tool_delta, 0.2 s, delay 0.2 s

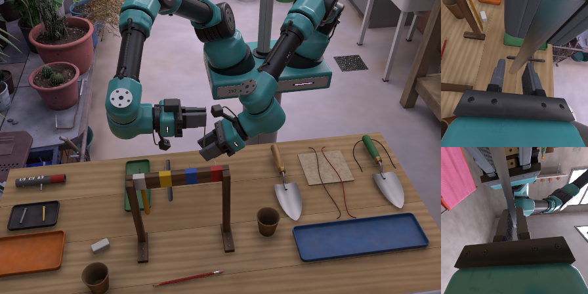R -56 696 837, 99 8 13, -14 9 99, 11. L -48 802 830, -85 50 -17, -14 9 99, 34. Camera 1784, -1 69 72, 100 1 0

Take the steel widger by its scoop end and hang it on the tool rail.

R500500500500500500490 L500500500500500500466
